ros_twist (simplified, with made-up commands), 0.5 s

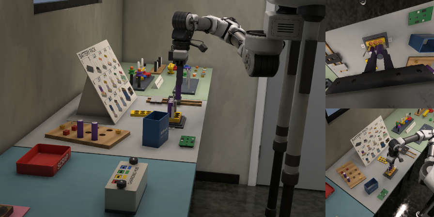R 535 -14 175, 0 0 -100, 0 100 0, 20. Base. Camera 381 1662 548, 12 -95 -28, -99 -14 4

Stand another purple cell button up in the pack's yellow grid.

twist: {linear: {x: 0.005, y: 0.002, z: -0.149}, angular: {x: 0.00, y: 0.00, z: 0.00}}
gripper: {position: 0.011}
cmd_vel: {linear: {x: 0.000, y: 0.000}, angular: {z: 0.000}}
